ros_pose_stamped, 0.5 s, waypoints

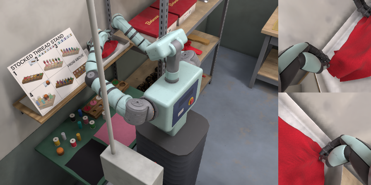R 651 -237 436, -3 0 -100, 100 2 -3, 0, tips 13 39 101, 18 47 104, 3 46 103. L 607 -46 473, 7 -1 -100, -100 5 -7, 0, tips 12 -40 102, 19 -46 105, 4 -44 104. Base. Camera -525 885 1544, 45 -55 -71, -79 -62 -2
right_pose: {position: {x: 0.6515, y: -0.2366, z: 0.4358}, orientation: {x: -0.699, y: -0.715, z: 0.010, w: 0.010}}
right_gripper: {position: 0.0000}
right_thumb: {thumb_x: 0.0133, thumb_y: 0.0385, thumb_z: 0.1015}
right_index: {index_x: 0.0178, index_y: 0.0474, index_z: 0.1043}
right_middle: {middle_x: 0.0031, middle_y: 0.0457, middle_z: 0.1032}
left_pose: {position: {x: 0.6072, y: -0.0459, z: 0.4731}, orientation: {x: -0.687, y: 0.726, z: -0.027, w: 0.023}}
left_gripper: {position: 0.0000}
left_thumb: {thumb_x: 0.0122, thumb_y: -0.0404, thumb_z: 0.1020}
left_index: {index_x: 0.0192, index_y: -0.0459, index_z: 0.1051}
left_middle: {middle_x: 0.0040, middle_y: -0.0436, middle_z: 0.1042}
base: {forward: 0.0000, left: 0.0000, turn_left: 0.000}

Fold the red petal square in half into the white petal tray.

right_pose: {position: {x: 0.6496, y: -0.2364, z: 0.4505}, orientation: {x: -0.702, y: -0.712, z: -0.003, w: -0.001}}
right_thumb: {thumb_x: 0.0154, thumb_y: 0.0536, thumb_z: 0.0944}
right_index: {index_x: 0.0169, index_y: 0.0339, index_z: 0.0988}
right_middle: {middle_x: 0.0037, middle_y: 0.0414, middle_z: 0.1013}
left_pose: {position: {x: 0.6116, y: -0.0452, z: 0.4792}, orientation: {x: -0.687, y: 0.726, z: -0.032, w: 0.029}}
left_gripper: {position: 0.0001}
left_thumb: {thumb_x: 0.0160, thumb_y: -0.0567, thumb_z: 0.0933}
left_index: {index_x: 0.0170, index_y: -0.0316, index_z: 0.0988}
left_middle: {middle_x: 0.0037, middle_y: -0.0393, middle_z: 0.1015}
